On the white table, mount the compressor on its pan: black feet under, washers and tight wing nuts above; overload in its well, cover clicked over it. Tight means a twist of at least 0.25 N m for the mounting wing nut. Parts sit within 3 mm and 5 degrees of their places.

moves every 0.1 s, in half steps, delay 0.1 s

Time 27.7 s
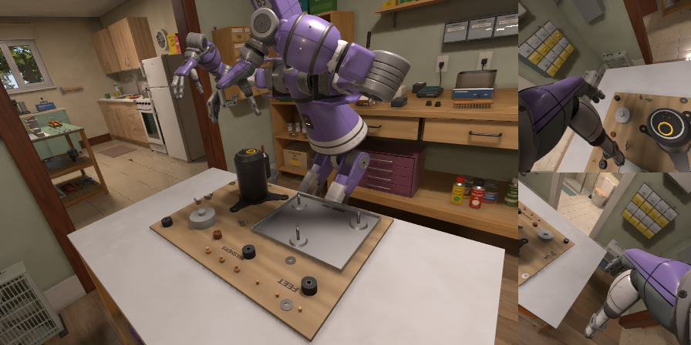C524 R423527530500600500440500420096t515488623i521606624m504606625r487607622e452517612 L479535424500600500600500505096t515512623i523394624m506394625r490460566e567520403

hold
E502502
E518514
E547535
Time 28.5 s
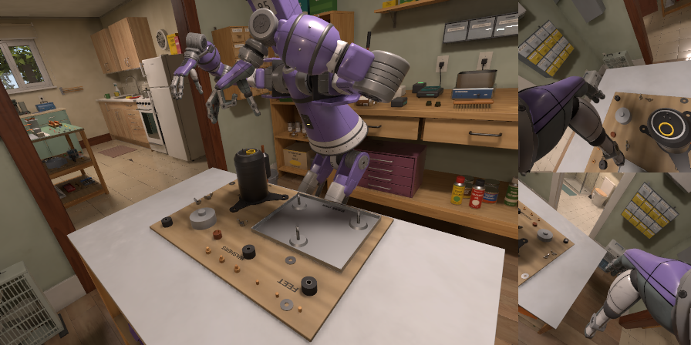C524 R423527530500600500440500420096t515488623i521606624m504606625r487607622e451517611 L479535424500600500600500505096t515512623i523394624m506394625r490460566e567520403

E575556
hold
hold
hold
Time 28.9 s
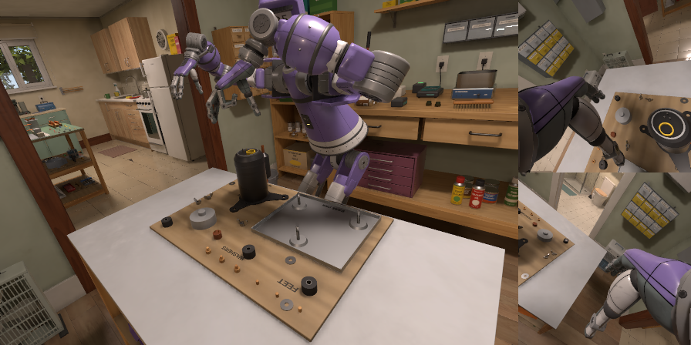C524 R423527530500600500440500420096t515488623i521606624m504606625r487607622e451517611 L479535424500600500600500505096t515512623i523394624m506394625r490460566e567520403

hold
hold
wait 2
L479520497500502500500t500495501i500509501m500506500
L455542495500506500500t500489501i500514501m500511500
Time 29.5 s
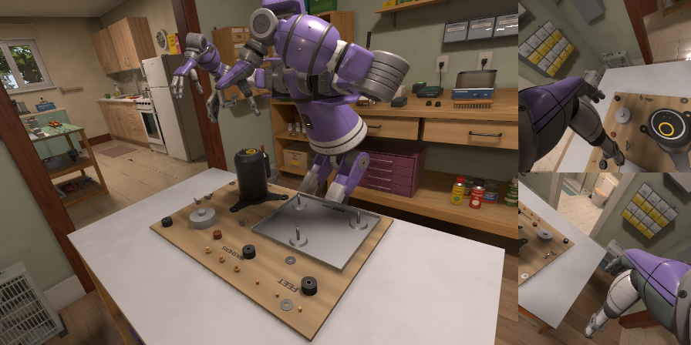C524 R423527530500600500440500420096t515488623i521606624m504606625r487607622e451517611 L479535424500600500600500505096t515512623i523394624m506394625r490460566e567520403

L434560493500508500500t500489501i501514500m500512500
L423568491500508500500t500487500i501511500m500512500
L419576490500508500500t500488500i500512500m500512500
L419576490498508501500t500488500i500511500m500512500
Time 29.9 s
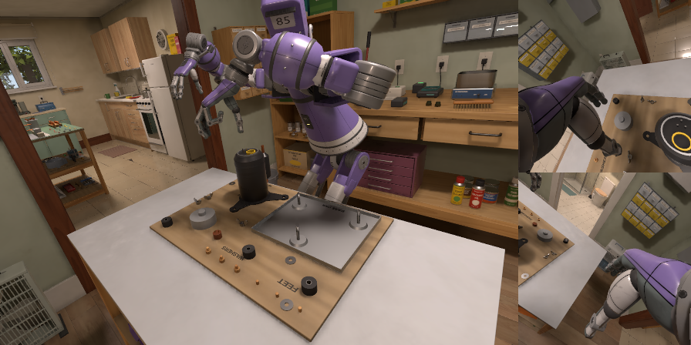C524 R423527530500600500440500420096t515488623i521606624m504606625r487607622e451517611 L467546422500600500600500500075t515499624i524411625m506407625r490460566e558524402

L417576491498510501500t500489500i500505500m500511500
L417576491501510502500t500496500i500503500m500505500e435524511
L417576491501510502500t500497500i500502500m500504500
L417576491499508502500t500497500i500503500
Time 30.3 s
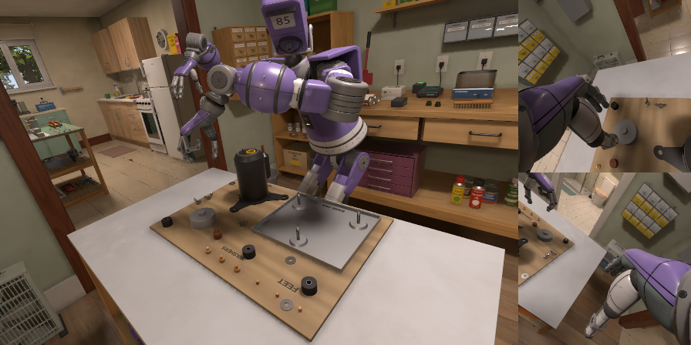C524 R423527530500600500440500420096t515488623i521606624m504606625r487607622e451518611 L449562420501600501600499493050t515486624i524421625m506421625r490460566e544531404

L417576491499508502500t501483498i499509499m500509498r500500498
L419574490498510501500t500498500i500501500m500502500r500500499
L417576491500510500500i500498500m500498500r500500501
L417574491499508502500r500500501
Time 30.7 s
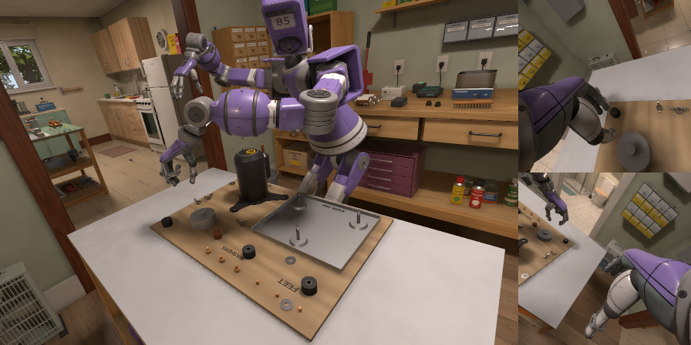C524 R423527530500600500440500420096t515488623i521606624m504606625r487607622e451518611 L432578418501600500599499486034t516476624i523427625m506427624r490460565e529537410

L419572490499508502500i500498500
L425570491499508502500
L449560495498506501500t500501500
L476546496
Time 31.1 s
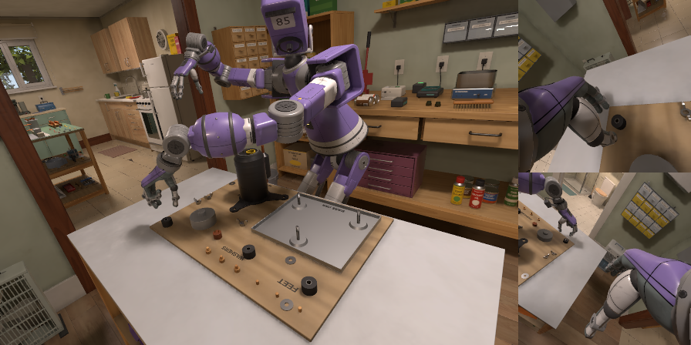C524 R423527530500600500440500420096t515488623i521606624m504606625r487607622e451518611 L415594416500600501598500480045t515483624i524423625m506422625r490460566e510543422

L493526498
hold
hold
hold
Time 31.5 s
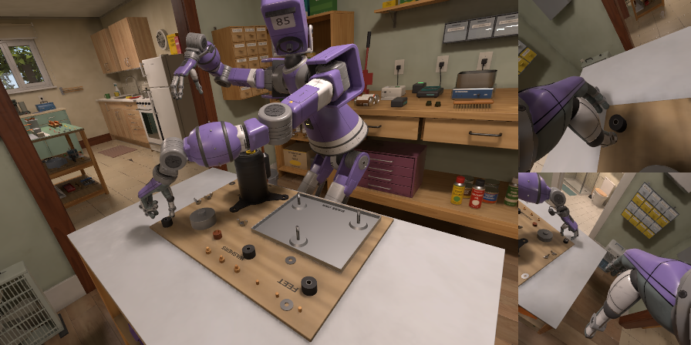C524 R423527530500600500440500420096t515488623i521606624m504606625r487607622e451518611 L412600416500600500598500479046t515484624i524423625m506422625r490460566e506545427

L500516506501500502500
L499532513
L500538508
L501534504
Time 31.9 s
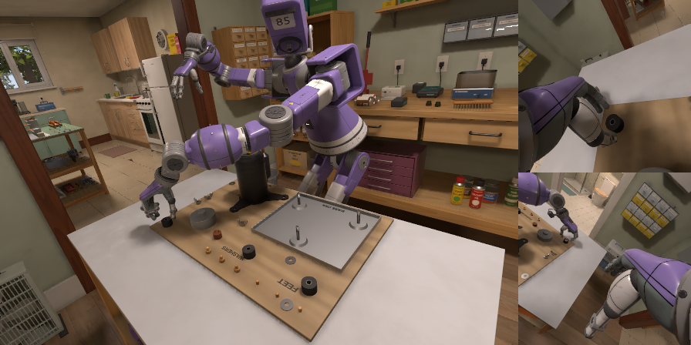C524 R423527530500600500440500420096t515488623i521606624m504606625r487607622e451518611 L412604417500600500598500479046t515484624i524423625m506422625r490460566e506547428

L501520502
hold
hold
Lt500497500i500502500m500502500
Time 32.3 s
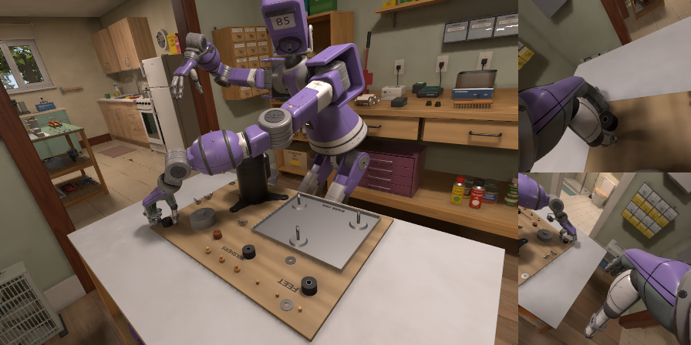C524 R423527530500600500440500420096t515488623i521606624m504606625r487607622e451518611 L412608418499600500598501479046t515484624i524423625m506422625r490460566e506549429

Lt500491500i500508500m500508500
Lt500488500i500512500m500511500
Lt500496500i500505500m500505500
Lt500495499i500502500m500502500r500500499
Lt501489498i499504499m500504499r500500497
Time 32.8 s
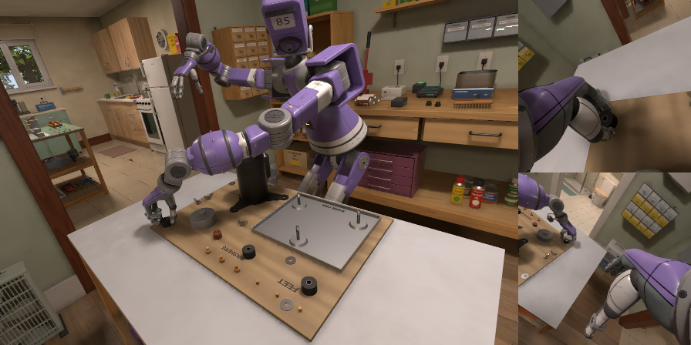C524 R423527530500600500440500420096t515488623i521606624m504606625r487607622e451518611 L412608418499600500598501479028t515475625i524432625m506432625r490460566e506549429

Lt501482495i499508498m500508497
Lt501485496i499509498r500500497
Lt501488497m500506498r500500497
Lt501492498i499508498m500505499r500500497
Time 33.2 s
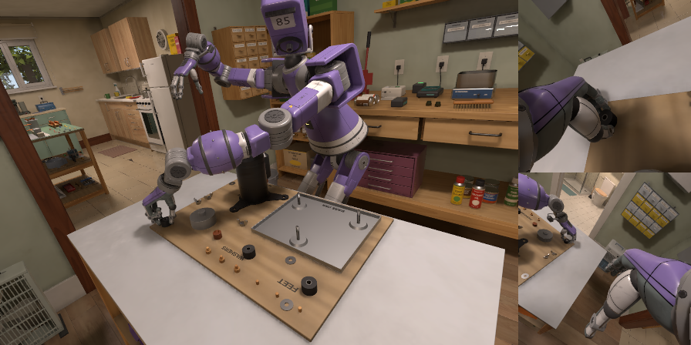C524 R423527530500600500440500420096t515488623i521606624m504606625r487607622e451518611 L412608418499600500598501479023t515470624i524432625m506433624r490460563e506549429

Lt501491498r500500497
Li499507499m500504499r500499497
hold
L500496500
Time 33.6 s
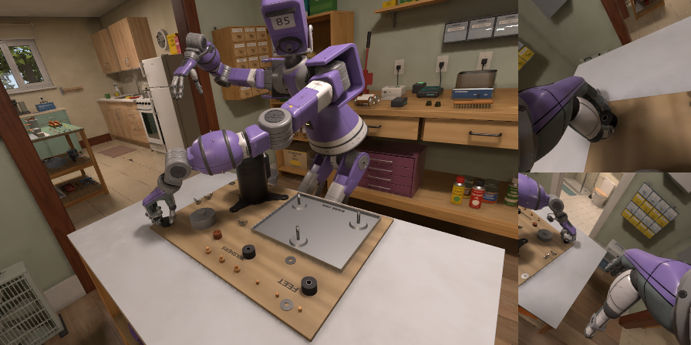C524 R423527530500600500440500420096t515488623i521606624m504606625r487607622e451518611 L412608418499600500598501479023t515472624i523433625m506434625r490459559e506549429

L502476499r500499498
L510454499500502500500e518476475
L542442501500510500500e550476445
L575446503502516499500r500499499e581484429
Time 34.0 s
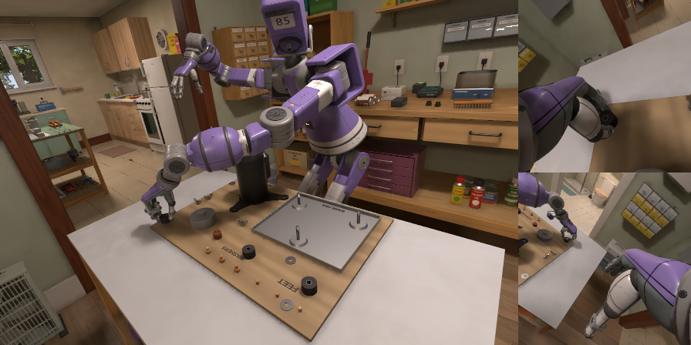C524 R423527530500600500440500420096t515488623i521606624m504606625r487607622e451517611 L413603418499600500598501478023t515472624i523433626m506434625r490458557e508547426

L598458503502520499500t501489497i499507498
L604464503502524499500t501487497m500504499
L609476506501524498500t501485496i499508497m500505498
L611484506501524498500i499509497
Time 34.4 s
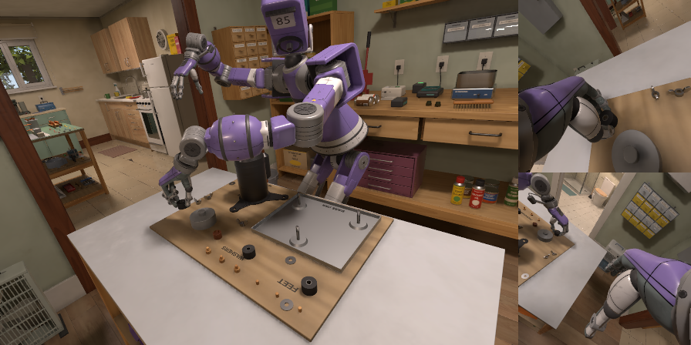C524 R423527530500600500440500420096t515488623i521606624m504606625r487607622e451517611 L431593418499600500594501465023t515471624i523433626m506434625r490457556e527545412

L613492505501524498500
L611496506502524499500e595488475
L611498506502526499500e596482481
L611498506501524498500
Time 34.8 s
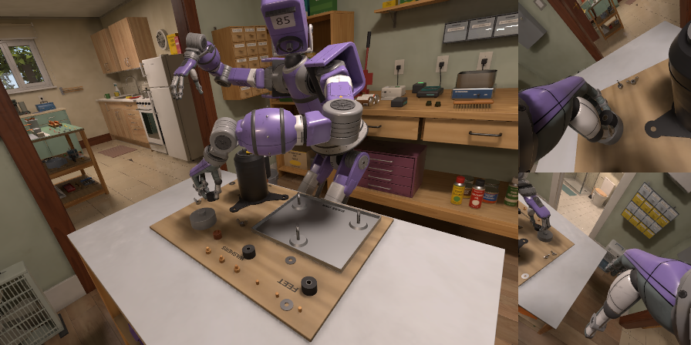C524 R423527530500600500440500420096t515488623i521606624m504606625r487607622e451518611 L455591420499600500586500450022t515471624i524433625m506434624r490457556e548543405

L611496506501524498500
L614496507502524499500
L613498505500526500500
L609498504499524498500
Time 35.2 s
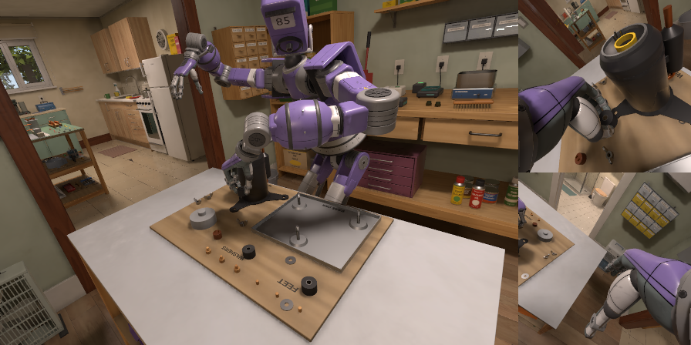C524 R423527530500600500440500420096t515488623i521606624m504606625r487607622e451518611 L478590421500600500576500435022t515471624i524433625m506434624r490457556e568539404

L611498506501524498500
L611498506501524498500
L611498506502524499500
L600500504502522499500
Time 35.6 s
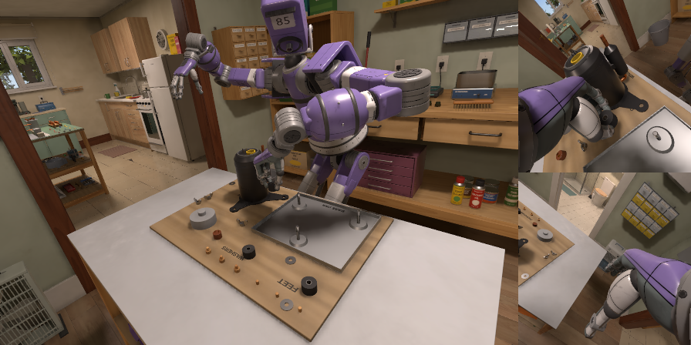C524 R423527530500600500440500420096t515488623i521606624m504606625r487607622e451518611 L502590422500600500564500423022t515471624i524433625m506434624r490457556e587530407

L569512502500516500500
L538524502499510498500t503485496
L515520500t502488496i499507498m500504499
Lt502490497i499506498m500503499
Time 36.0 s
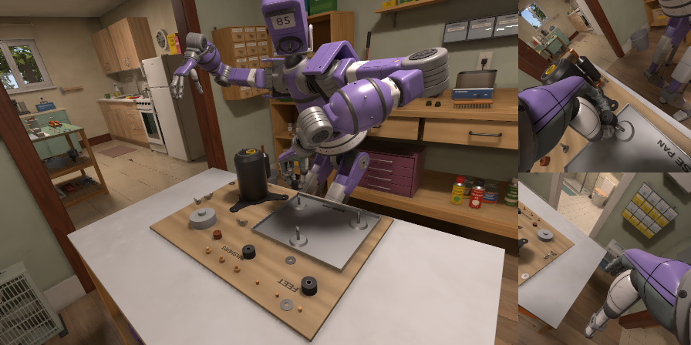C524 R423527530500600500440500420096t515488623i521606624m504606625r487607622e451518611 L517592423500600500554500416022t515471624i524433625m506434624r490457556e596522411

hold
hold
Li499507499
L498504499
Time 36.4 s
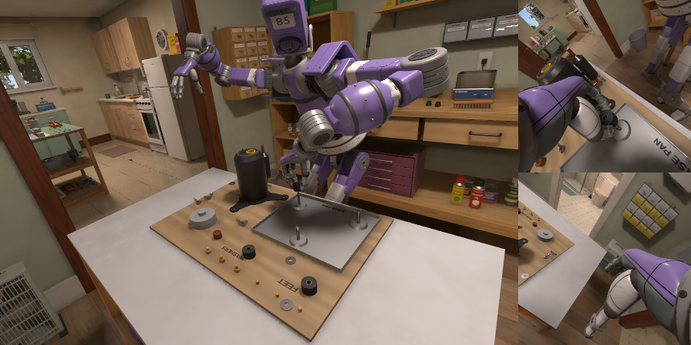C524 R423527530500600500440500420096t515488623i521606624m504606625r487607622e451518611 L518593423501600500554500416023t515471624i524433625m506434625r490457556e596523411

L498506499501500502500
L499508498
L499510498
L500512500
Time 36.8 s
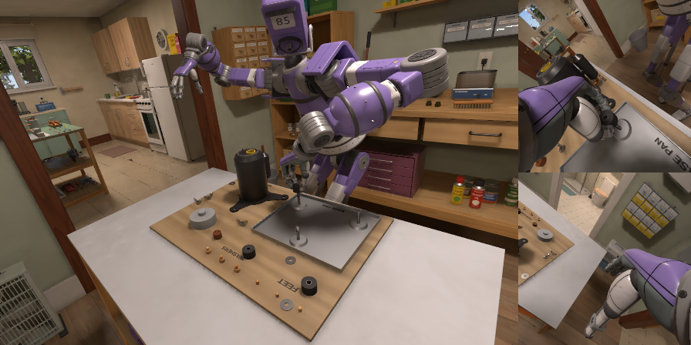C524 R423527530500600500440500420096t515488623i521606624m504606625r487607622e451518611 L517594423500600500554500416023t515471624i524433626m506434625r490457556e596523411

L500510500
L500510500
L500510500
L500510500
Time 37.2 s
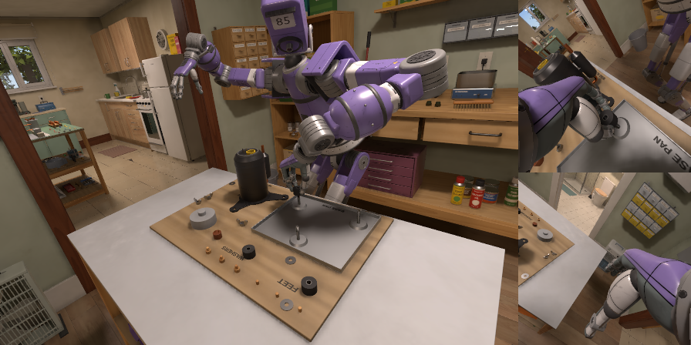C524 R423527530500600500440500420096t515488623i521606624m504606625r487607622e451518611 L517596423500600500554500416023t515471624i524433626m506434625r490457556e595524411

L500510500
hold
hold
hold
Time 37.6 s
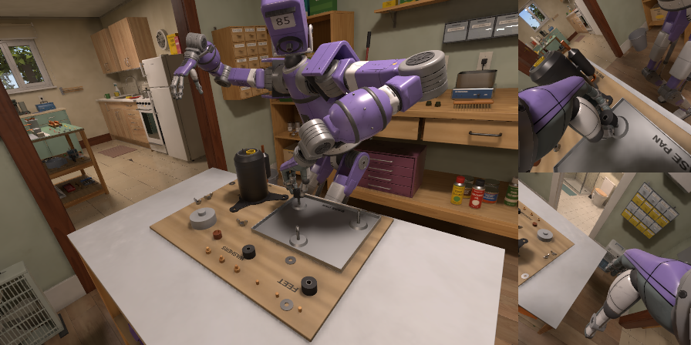C524 R423527530500600500440500420096t515488623i521606624m504606625r487607622e451518611 L517598423500600500554500416023t515471624i524433626m506434625r490457556e595524411

L500514500
L500530500
L500536500
L500532500
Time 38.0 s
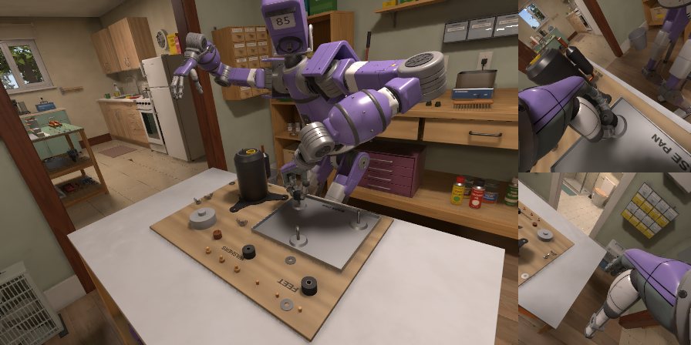C524 R423527530500600500440500420096t515488623i521606624m504606625r487607622e451518611 L517601423500600500554500416023t515471624i524432626m506434625r490457556e594525410

L500518500
hold
hold
Lt500492498i499506498m500502499
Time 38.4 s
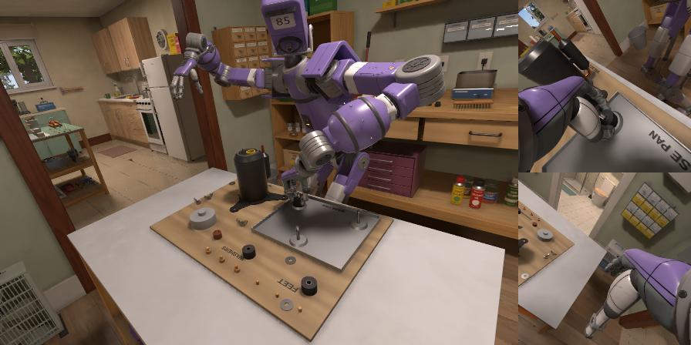C524 R423527530500600500440500420096t515488623i521606624m504606625r487607622e451518611 L517606423500600500554500416023t515471624i524432626m506434625r490457556e593527410

Lt500497500i500502500m500501500
Lt500501500i500499500m500499500
Lt500501500i500498500m500499500
Lt500501500i500498500m500498500
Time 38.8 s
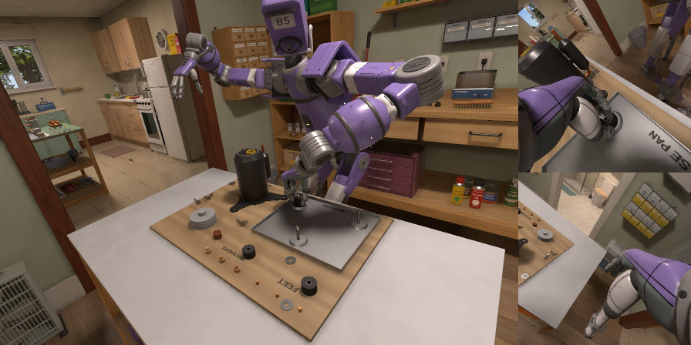C524 R423527530500600500440500420096t515488623i521606624m504606625r487607622e451518611 L517606423500600500554500416025t515473624i524432626m506433625r490457556e593527410

Lt500502500i500498500m500497500
Lt500506500i500495500m500494500r500501502
Lt500509500i500493500m500492500r500501505
Lr500501505
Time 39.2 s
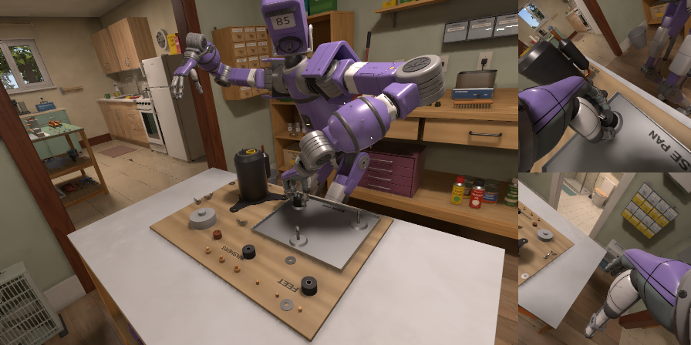C524 R423527530500600500440500420096t515488623i521606624m504606625r487607622e451518611 L517606423500600500554500416032t515476624i524429626m506430625r490457556e593527410

Lr500501506
Lr500501505
Lr500501504
Lt500501500
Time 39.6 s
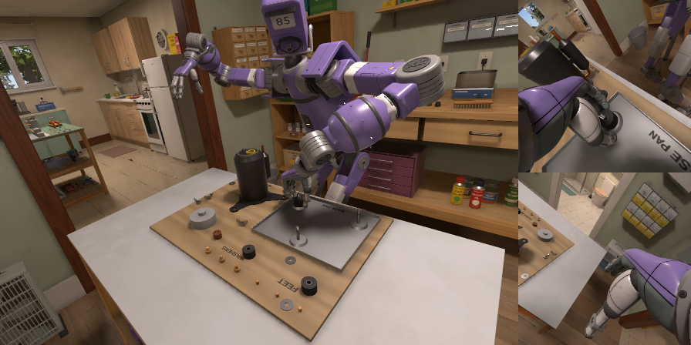C524 R423527530500600500440500420096t515488623i521606624m504606625r487607622e451518611 L517606423500600500554500416044t515483624i524423626m506424625r490459564e593527410

hold
Lr500500501
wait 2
L498476501500498500500m500499500
L492454502500494500500
L475454507500482500500
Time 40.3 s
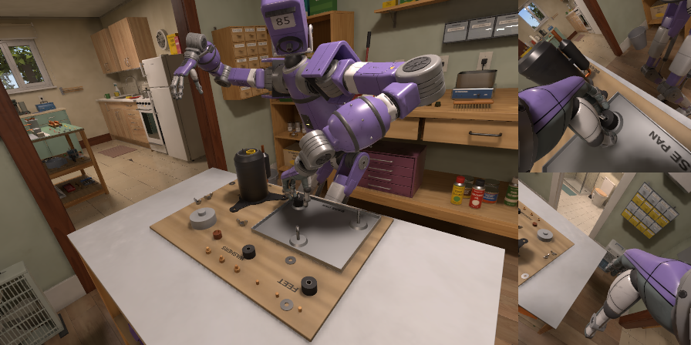C524 R423527530500600500440500420096t515488623i521606624m504606625r487607622e451518611 L517604423500600500554500416045t515483624i524423626m506423625r490460566e594526410

L457466509500470500500
L447480504500464500500
L445490494500464500500
L445496465500466500500
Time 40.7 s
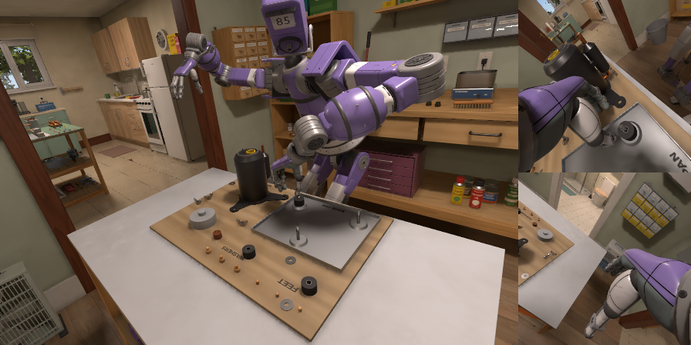C524 R423527530500600500440500420096t515488623i521606624m504606625r487607622e451518611 L509596424500600500569500428046t515483624i524423626m506423625r490460566e593525410

L445500434500468500500
L448500412501470502500
L451502401501474502500
L453502401500476500500e455522487
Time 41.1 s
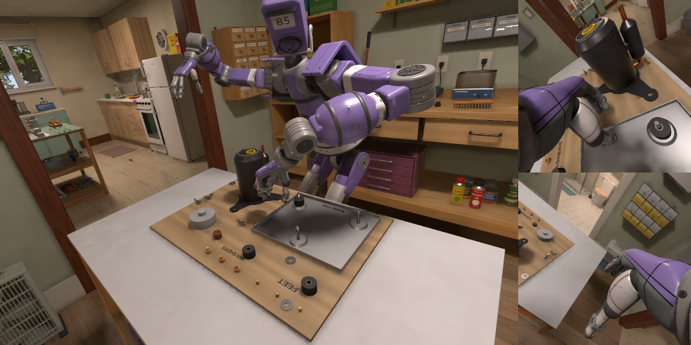C524 R423527530500600500440500420096t515488623i521606624m504606625r487607622e451518611 L498596412500600501585500447046t515483624i524423626m506423625r490460566e587531407

L453502401498476501500
L453500399498474501500
L455504400498474499500
L454502403498476501500
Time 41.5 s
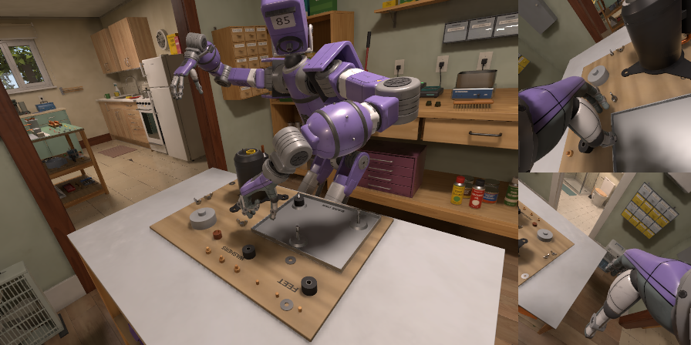C524 R423527530500600500440500420096t515488623i521606624m504606625r487607622e451518611 L488596391500600501593500463046t515483624i524423626m506423625r490460566e576536405

L458504412498480501500
L471516437498486501500
L485526467498492501500
L494520487
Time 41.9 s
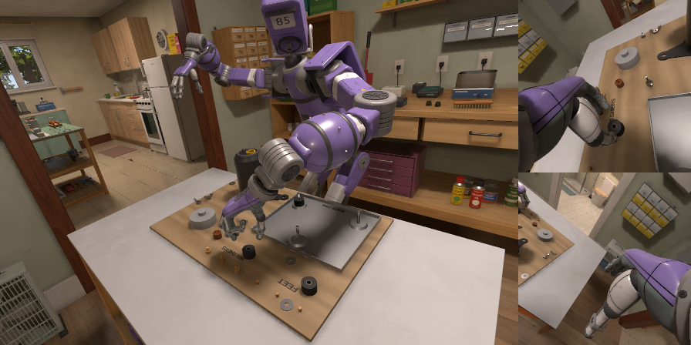C524 R423527530500600500440500420096t515488623i521606624m504606625r487607622e451518611 L479598373500600501597500477046t515483624i524423626m506423625r490460566e563541404

L499508496498498499500
hold
hold
L502516508
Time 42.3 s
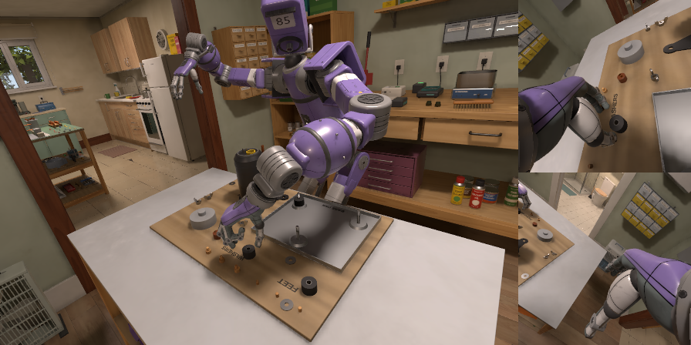C524 R423527530500600500440500420096t515488623i521606624m504606625r487607622e451518611 L479600371500600500598500479046t515483624i524423626m506423625r490460566e561542404

L506532513499500502500
L505538511
L501534504
L498522501
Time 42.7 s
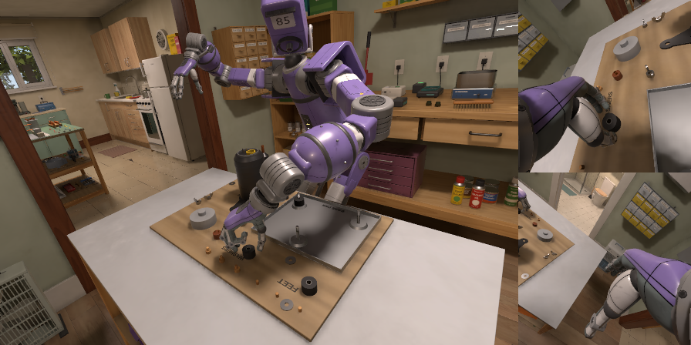C524 R423527530500600500440500420096t515488623i521606624m504606625r487607622e451518611 L479606373499600500598500479046t515483624i524423626m506423625r490460566e563544405

L500508500
hold
Lt500497500i500504499m500502500
Lt500492500i500509499m500508500
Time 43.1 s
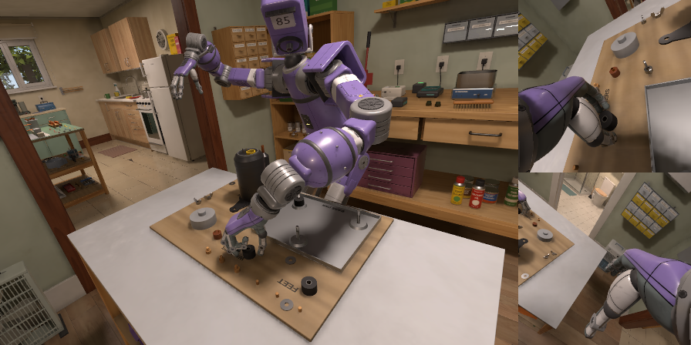C524 R423527530500600500440500420096t515488623i521606624m504606625r487607622e451518611 L479608373499600500598501479045t515483624i524423626m506423625r490460566e562545405

Lt500488500i500512500m500511500
Lt500496500i500503500m500505500
Lt501495499i499501500m500501500r500500499
Lt501491498i499504499m500502499r500500497
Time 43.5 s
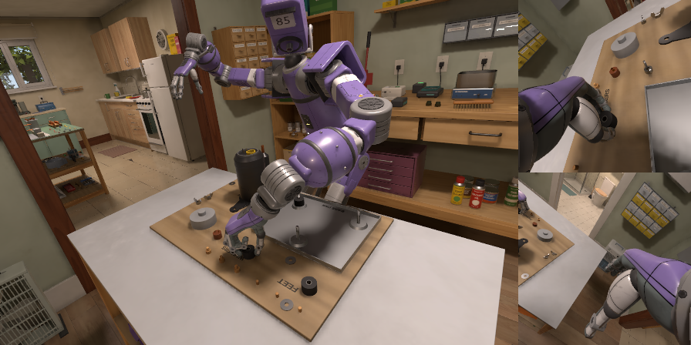C524 R423527530500600500440500420096t515488623i521606624m504606625r487607622e451518611 L479608373499600500598501479028t515475624i524432625m506431625r490460566e562545405

Lm500504499
Lt500495499i500504499m500503499r500500497
Lt500494499i500505499m500503499r500500497
Lt501492498m500503499r500500497
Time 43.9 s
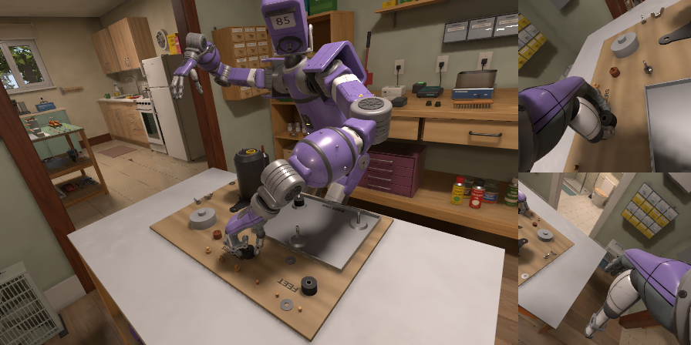C524 R423527530500600500440500420096t515488623i521606624m504606625r487607622e451518611 L479608373499600500598501479025t515473624i524432625m506432625r490459563e562545405

Lt501490498i499505499m500504499r500500497
L500496500i499506499r500499497
L502478501m500505499
L511456501t501490498i499507499r500499498e519474495
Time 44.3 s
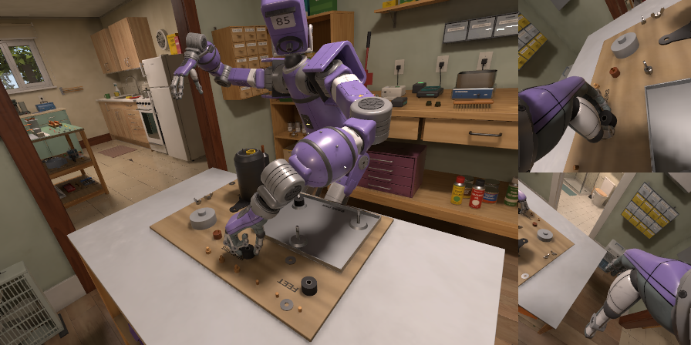C524 R423527530500600500440500420096t515488623i521606624m504606625r487607622e451518611 L479608373499600500598500479024t515472624i524433625m507432625r490459559e562545405

L542448501500502500500r500499498e547464496
L573452503e570462500
L593460506t501488497i499507498r500499499e587456508
L597466514502502499500t501486496m499506498
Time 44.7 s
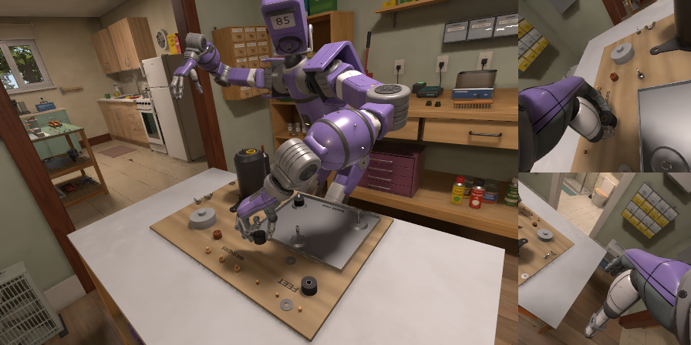C524 R423527530500600500440500420096t515488623i521606624m504606625r487607622e451517611 L490597374499600499598500478024t515472624i524433626m507433625r490458556e572538404

L594466527502500499500t502485496i499508498
L581470534t502484496m499507498
L558490530501498498500i499509498
L529514517
